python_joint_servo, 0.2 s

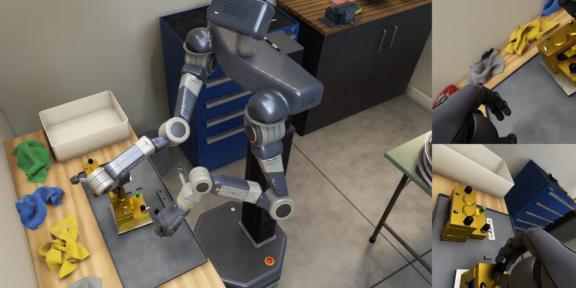R joints -38 67 54 26 -75 -115 135, 516 -67 119, -5 -5 -100, -54 -84 8, 8, tips 14 35 124, 24 60 125, 5 56 125, -10 43 56, -22 42 51. L joints 90 19 -103 121 7 -81 20, 416 189 123, 0 0 -100, -100 0 0, 28, tips 15 -25 124, 23 -68 126, 6 -68 126, -10 -40 66, -22 -39 60. Torso joints 645. Base. Camera 638 915 1272, -34 -62 -71, -88 48 0
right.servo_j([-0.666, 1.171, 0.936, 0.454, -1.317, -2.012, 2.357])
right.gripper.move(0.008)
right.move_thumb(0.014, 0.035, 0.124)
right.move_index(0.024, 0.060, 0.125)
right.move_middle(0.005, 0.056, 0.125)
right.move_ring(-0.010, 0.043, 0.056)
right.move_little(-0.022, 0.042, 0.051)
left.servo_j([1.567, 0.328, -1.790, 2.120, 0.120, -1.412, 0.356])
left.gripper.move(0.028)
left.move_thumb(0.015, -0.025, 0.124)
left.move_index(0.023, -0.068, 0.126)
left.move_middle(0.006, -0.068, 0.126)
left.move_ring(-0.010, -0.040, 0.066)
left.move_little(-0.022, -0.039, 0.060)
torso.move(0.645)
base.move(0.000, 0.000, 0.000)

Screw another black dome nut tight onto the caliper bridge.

right.servo_j([-0.554, 1.276, 1.264, 0.247, -1.524, -2.007, 2.630])
right.gripper.move(0.000)
right.move_thumb(0.020, 0.051, 0.119)
right.move_index(0.021, 0.047, 0.120)
right.move_middle(0.005, 0.052, 0.123)
left.servo_j([1.571, 0.328, -1.795, 2.119, 0.120, -1.409, 0.357])
left.move_little(-0.021, -0.039, 0.060)
